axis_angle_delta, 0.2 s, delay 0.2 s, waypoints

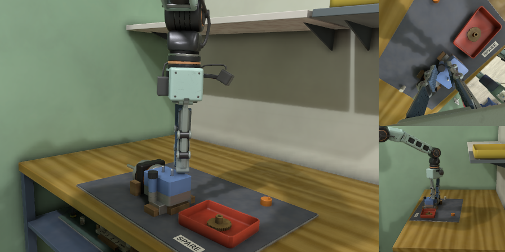R 535 161 95, 0 0 -100, -58 -82 0, 28. Base. Camera 95 -313 288, 68 71 -19, 72 -69 3

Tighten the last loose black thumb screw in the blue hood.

position: 0.1 0.0 0.0; rotation: 0.00 0.00 1.00 26.8
base: 0.0 0.0 0.0
